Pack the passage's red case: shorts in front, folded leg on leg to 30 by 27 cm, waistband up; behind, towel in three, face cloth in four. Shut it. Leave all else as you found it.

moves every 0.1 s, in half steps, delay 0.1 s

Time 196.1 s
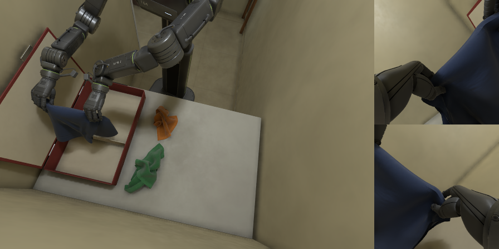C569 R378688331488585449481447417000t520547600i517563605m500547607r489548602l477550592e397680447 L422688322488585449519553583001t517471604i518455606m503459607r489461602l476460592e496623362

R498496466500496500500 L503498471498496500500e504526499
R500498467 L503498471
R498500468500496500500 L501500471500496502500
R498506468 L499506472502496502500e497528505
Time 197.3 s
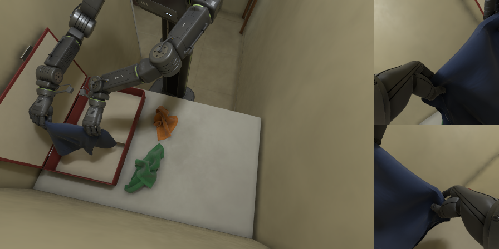C569 R376697316492586450485450415000t520547600i517563605m500547607r489548602l477550592e397671432 L420697309492586450514550585001t517471604i518455606m503459607r489461602l476460592e496639365

R503532507502500500500 L505532507502500500500e495536515
R506530511502500500500 L506530509502500502500e496532513
R507530513504500499500 L507532513e498532513
R507528515 L507530515502500500500e498530513
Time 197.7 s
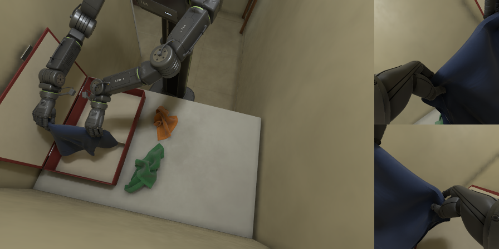C569 R376703317492587451486451414000t520547600i517563605m500547607r489548602l477550592e398671432 L420703310492587451514549586001t517471604i518455606m503459607r489461602l476460592e496644367

R505528517m504486493 L506528519502500500500e498530513
R506526519 L506526519502500500500e501530514
R506526521502500500500 L506526521e501530514
R508524523 L508526521502500500500e502526512
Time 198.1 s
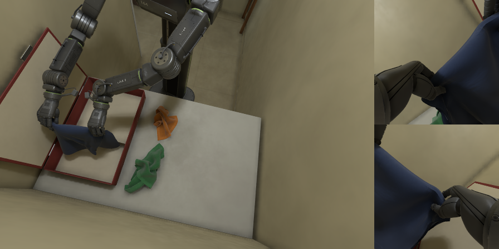C569 R376707319492588452486452414000t520547600i517563605m500547607r489548602l477550592e398673433 L421707312492588452514548586001t517471604i518455606m503459607r489461602l476460592e496649368

R508520521 L508522519e502524512
R507514515 L507516513
L505506507
hold
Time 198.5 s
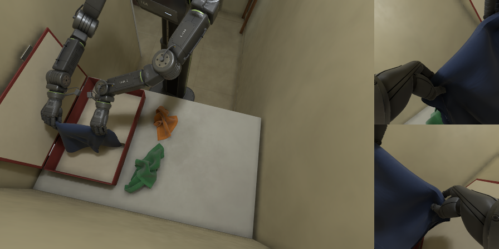C569 R377712322492588453486453413000t520547600i517563605m500547607r489548602l477550592e399675436 L421712315493588453514547587001t517471604i518455606m503459607r489461602l476460592e497653370

L505498503
hold
hold
hold
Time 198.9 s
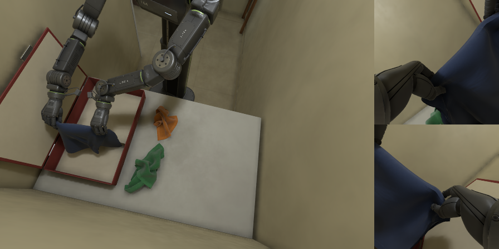C569 R377712322492588453486453413000t520547600i517563605m500547607r489548602l477550592e399675436 L421712315493588453514547587001t517471604i518455606m503459607r489461602l476460592e497653370

hold
R503494504
hold
hold
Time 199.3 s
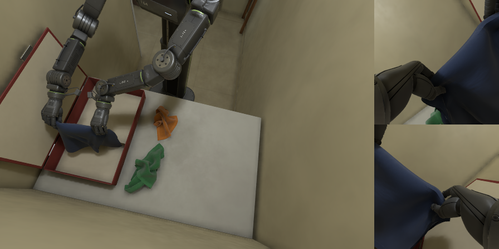C569 R377712322492588453486453413000t520547600i517563605m500547607r489548602l477550592e399675436 L421712315492588453514547587001t517471604i518455606m503459607r489461602l476460592e497653370

hold
R505496503
hold
L505498503
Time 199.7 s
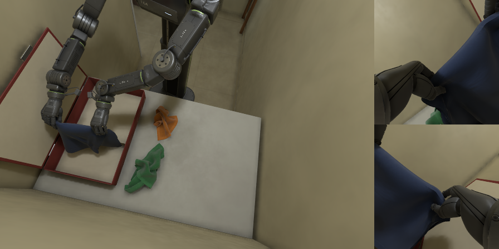C569 R377712322492588453486453413000t520547600i517563605m500547607r489548602l477550592e399675436 L421712315492588453514547587001t517471604i518455606m503459607r489461602l476460592e497653370

R505500507 L505502507
R507506513502502500500 L507506513502500500500
R508510519 L505510517e503518507
R508512521 L506512521e506522509
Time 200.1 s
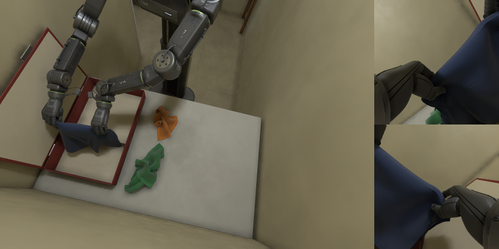C569 R377712323492588453486453413000t520547600i517563605m500547607r489548602l477550592e399675437 L422713316493588453514547587001t517471604i518455606m503459607r489461602l476460592e497653370

R506514523502500500500 L506516523502500502500e506526511
R507516525 L509518525e506524511
R509518527 L509518525e506524511
R510518529502500500500 L509520527502500500500e507524513
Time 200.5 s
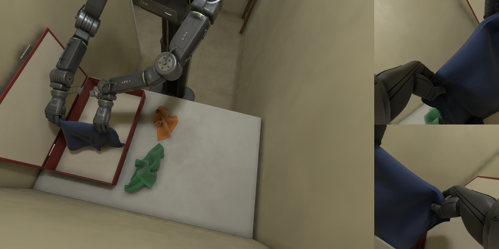C569 R378716327492589455485454412000t520547600i517563605m500547607r489548602l477550592e399678440 L422716319492589455514546588001t517471604i518455606m503459607r489461602l476460592e499657371

R510520531 L508520529
R510520531502500500500 L508522531502500500500
R510522533502500500500 L508522533502500500500
R510522533502500500500 L511522535
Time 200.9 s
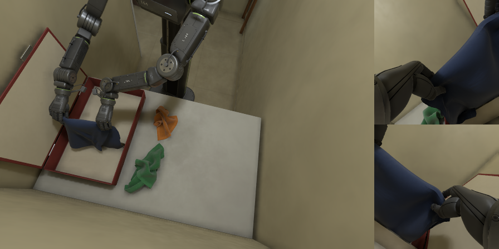C569 R379719331493589456485455412000t520547600i517563605m500547607r489548602l477550592e399680444 L423719324493589456514545588001t517471604i518455606m503459607r489461602l476460592e500661373

R509522535504500499500 L511522535504500499500
R509522535 L511522535
R509522535504500499500 L511522535504500499500
R511522535504500499500 L509522535504500501500
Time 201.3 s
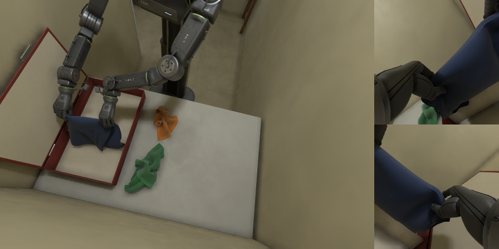C569 R380723337493590457485457411000t520547600i516563605m500547607r489548602l477550592e400682448 L424723329493590457515544589001t517471604i518455606m503459607r489461602l476460592e501663374

R511520535504500499500 L508522533506500501500
R511520535504500499500 L510522533
R508518533504500499500 L510520533506500499500
R508518533506500499500 L510518533
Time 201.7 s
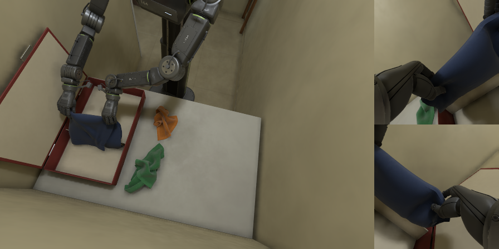C569 R381727342493591459485459410000t520547600i516563605m500547607r489548602l477550592e400684453 L425727334493591460515541590001t517471605i518455606m503459607r489461602l476460592e502666375

R508516531 L508516531504500499500
R508516529504500501500 L508516529504500499500e499506504
R509514527504500501500 L507514527504500499500e499504504
R509512525 L509512525504500499500e499504504
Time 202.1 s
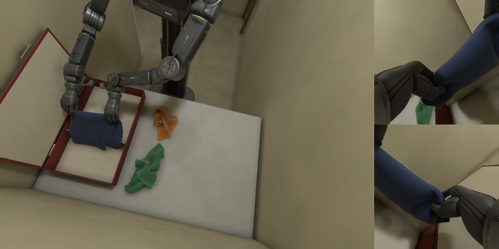C569 R382730347494592462485461409000t520547600i516563605m500547607r489548602l477550592e400685457 L426731339493592462515539591001t517471605i518455606m503459607r489461602l476460592e502668376

R508512523504500499500 L508512523
R506508521 L508510521
R505506515 L505506515502500500500
R504502509
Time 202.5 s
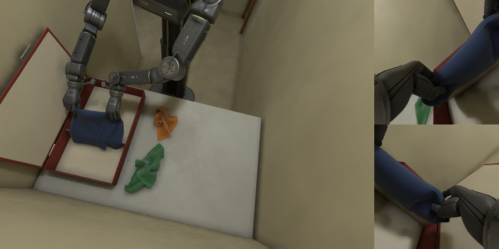C569 R382732350494593463485463408000t520547600i516563605m500547607r489548602l477550592e401686460 L427733342494593463515538591001t517471605i518455606m503459607r489461602l476460592e503668377

hold
hold
hold
hold
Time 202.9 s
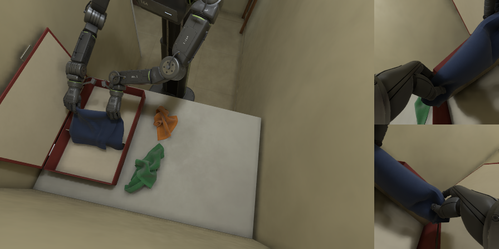C569 R383733351494593463485463408000t520547600i516563605m500547607r489548602l477550592e401686461 L427733343494593463515537592001t517471605i518455606m503459607r489461602l476460592e503669378

hold
hold
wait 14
R503498504 L503500506
R503502507 L505502507
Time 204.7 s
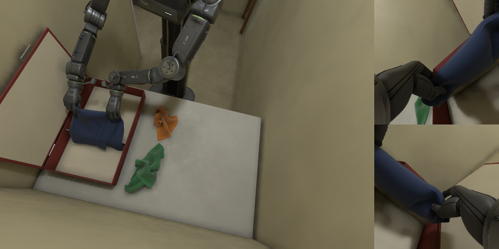C569 R383733351494593463485463408000t520548600i516563605m500547607r489548602l477550592e401686461 L427733343494593463515537592001t517471605i518455606m503459607r489461602l476460592e503669378

R504504511502502500500 L506504511502500500500
R505506513 L507506513
R507506513504500499500 L505506513504500499500
R507506513 L505506513
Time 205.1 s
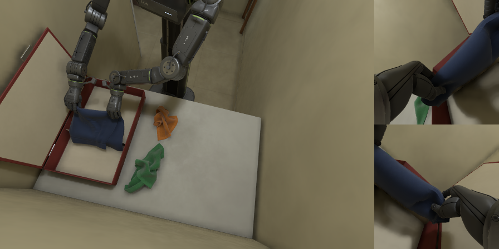C569 R383734352494593464484463408000t520548600i516563605m500547607r489548602l477550592e401687462 L427734344494593464515537592001t517471605i518455606m503459607r489461602l476460592e503669378

R505506513 L505506513
R505508513502500500500 L505506513502500502500
R505506513 L505506513
R507506513504502499500 L507506513504500499500
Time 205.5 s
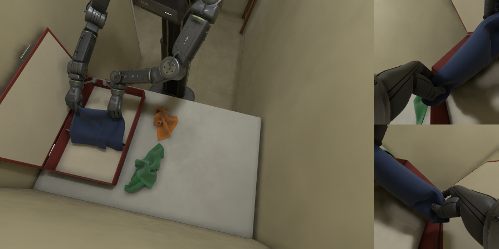C569 R383736354494594465485465408000t520548600i516563605m500547607r489548602l477550592e401687463 L428736347494594465515535592001t517471605i518455606m503459607r489461602l476460592e503670379

R505506513 L507508513
R507506513 L507508513504500499500
R505508513502500502500 L505508513
R505508513 L505506513
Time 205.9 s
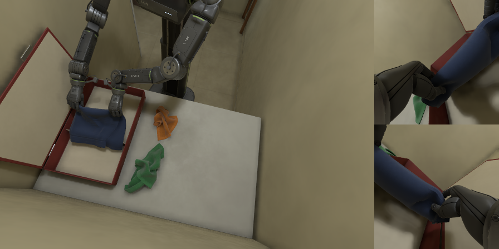C569 R384737356495594467484466407000t520548600i516563605m500547607r489548602l477550592e402687464 L428737348494594467515533593001t517471605i518455606m503459607r489461602l476460592e503671379

R505508513502500500500 L505506513502500500500
R505506513504500499500 L505506513
R504506511 L505508513504500499500
R505506513 L505508513
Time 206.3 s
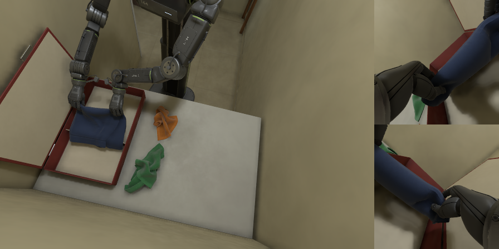C569 R384738358495595468484468407000t520548600i516563605m500547607r489548602l477550592e402688465 L428738350495595468515533593001t517471605i518455606m503459607r489461602l476460592e503672380

R505508513502500500500 L505508515
R505506513502500500500 L507506515502500502500
R505506513 L507506515504500501500
R505506513504500499500 L507508513
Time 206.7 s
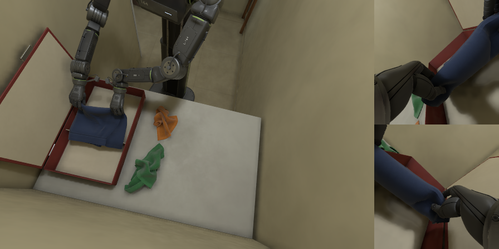C569 R384740360495595469484469406000t520548600i516563605m500547607r489548602l477550592e402688467 L429740353495595469516531594001t517471605i518455606m503459607r489461602l476460592e504673381

R505508513 L504508511
R504508511 L504508511502500500500e500512510
R504506511502500500500 L504506511e502512512
R505506513 L505506513502500500500e504512511
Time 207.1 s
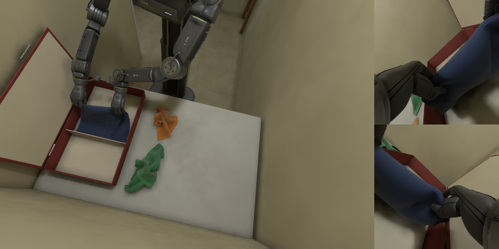C569 R385742362495596471484471406000t520548600i516563605m500547607r489548602l477550592e402688468 L429742354495596471515530594001t517471605i518455606m503459607r489461602l476460592e504674382

R505506513502500500500 L507508513502500500500e502510510
R505506513 L507508513502500500500e502508510
R505506513504500501500 L505508513504500499500e502508510
R507508513 L505508513
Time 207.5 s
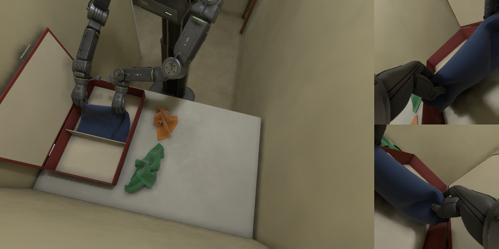C569 R385743364496596472484472405000t520548600i516563605m500547607r489548602l477550592e402688469 L430743356495596472516528595001t517471605i518455606m503459607r489461602l476460592e505676383

R506508511 L505508513
R504508511502502500500 L505506513502500500500
R504506511 L505506513
R505506513504500499500 L505506513504500499500e504510509
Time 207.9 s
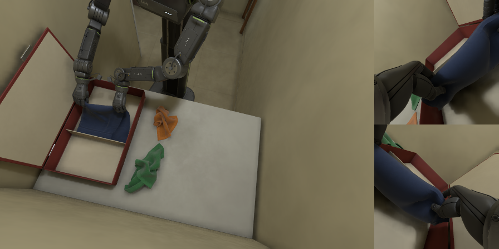C569 R385745365495596473484473405000t520548600i516563605m500547607r489548602l477550592e403688470 L430745358496596473516527595001t517471605i518455606m503459607r489461602l476460592e505677385

R505506513504500499500 L507508513
R505508513 L507508513
R505508513504500499500 L506508511502500502500
R505508513 L504508511504500501500e503510514
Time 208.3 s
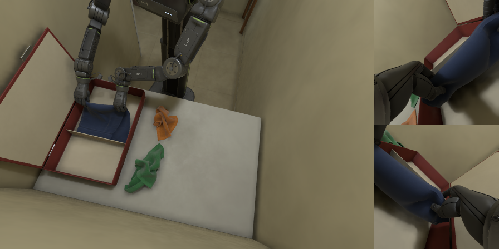C569 R386746367496597475484475405000t520548600i516563605m500547607r489548602l477550592e403689471 L431746360496597475516525595001t517471605i518456606m503459607r489461602l476460592e506678386

R505506513504500499500 L505508513e505512515
R505506513 L505506513504500499500e503512516
R507506513504500499500 L505506513e503512514
R506506511 L505506513504500499500
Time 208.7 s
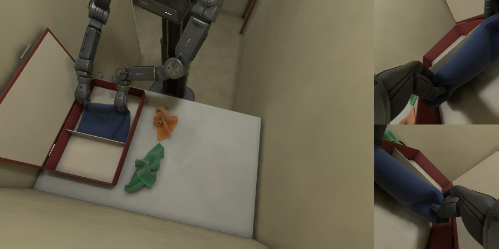C569 R386748369496597477484477404000t520548600i516563605m500547607r489548602l477550592e403688472 L431748362496597477516523596001t517471605i518456606m503459607r489461602l476460592e506680388

R504506511 L505508513
R505506513502500500500 L505508513504500499500
R505508513504500499500 L507508513
R505508513 L507508513504500499500
